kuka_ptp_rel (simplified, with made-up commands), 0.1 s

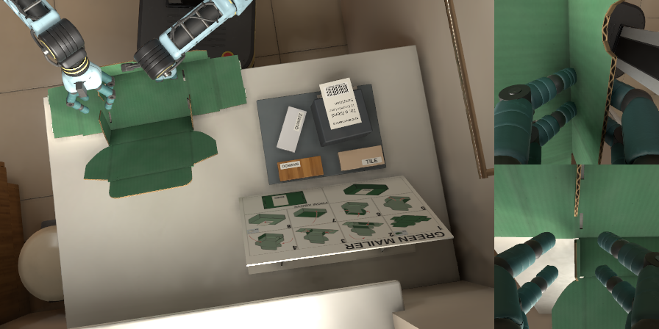R joints 18 36 -42 110 28 -81 -57, 466 -161 895, 34 7 -94, -21 98 0, 37, tips 19 -27 131, 19 27 131, -19 27 131, -19 -27 131. L joints 22 1 -49 78 30 -100 61, 346 -12 823, -26 -6 -96, -94 -20 27, 0, tips 19 7 130, 19 -6 130, -19 -6 130, -19 7 131. Torso joints 810. Base. Camera 752 208 2134, -12 0 -99, -3 100 0

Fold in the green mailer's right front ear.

R: PTP_REL {A1 1.29, A2 -1.24, A3 -0.23, A4 -2.92, A5 1.51, A6 -0.87, A7 -1.25}
R: GRIP(30.8)
R: SET_thumb({thumb_x 0.0, thumb_y -4.8, thumb_z 2.0})
R: SET_index({index_x 0.0, index_y 8.0, index_z 3.0})
R: SET_middle({middle_x 0.0, middle_y 8.8, middle_z 2.0})
R: SET_ring({ring_x 0.0, ring_y -8.9, ring_z 2.0})
